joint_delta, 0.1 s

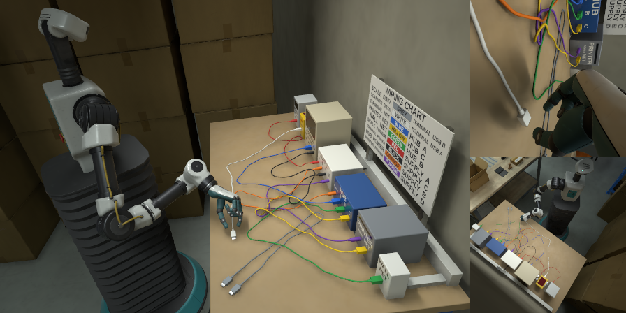R joints -22 32 120 -27 -90 27, 267 -492 883, -35 -63 -70, 88 -48 0, 15, tips 15 26 124, 15 68 126, 6 44 74, -10 40 66, -21 39 59. Torso joints 370. Base. Camera -105 -1208 1658, 42 73 -53, 83 -55 -10

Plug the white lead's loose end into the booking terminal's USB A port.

R490488458486544525500t500500500i500500500m500500500r500500500l500500500 B500500500
